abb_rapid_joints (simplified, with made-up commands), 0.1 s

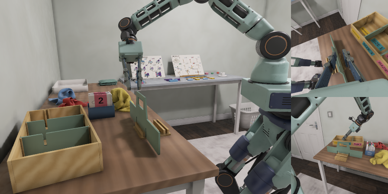R joints 11 45 16 78 28 73 -117, 567 158 197, -19 61 -77, 96 30 0, 26. Torso joints 353. Base. Camera 424 890 328, 13 -96 -24, -99 -13 -2
MoveAbsJ [11.5,44.6,16.4,77.7,27.9,72.8,-117.4], v10, fine, tool0;
g_MoveTo 26.0;
Set_torso [352.8];
Set_base [0.0,0.0,0.0];

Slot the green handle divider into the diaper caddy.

MoveAbsJ [11.9,44.5,17.1,78.0,25.5,76.0,-121.0], v150, fine, tool0;
